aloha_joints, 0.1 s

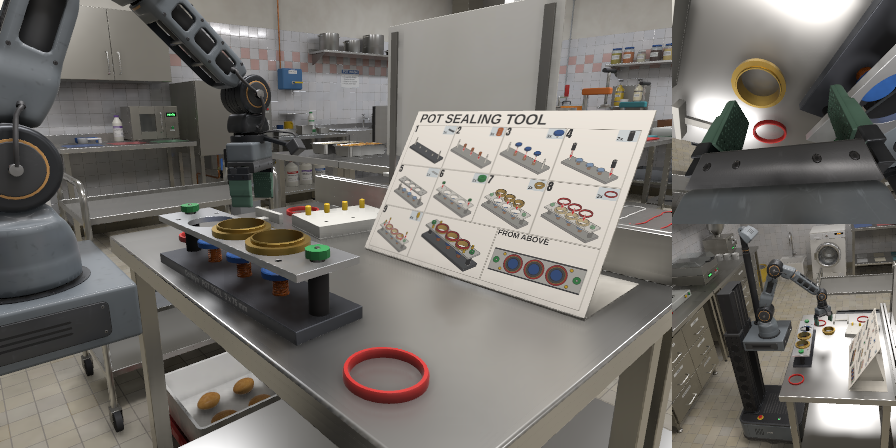R joints -5 14 119 -2 48 58, 442 31 111, 1 -3 -100, -78 -62 1, 94. Torso joints 519. Base. Camera 24 -754 273, 60 76 -24, 78 -62 -1
[-0.095, 0.240, 2.070, -0.039, 0.830, 1.019, 1.00, 0.519, 0.000, 0.000, 0.000]

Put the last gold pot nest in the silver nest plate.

[-0.144, 0.365, 2.013, -0.010, 0.769, 1.026, 1.00, 0.519, 0.000, 0.000, 0.000]
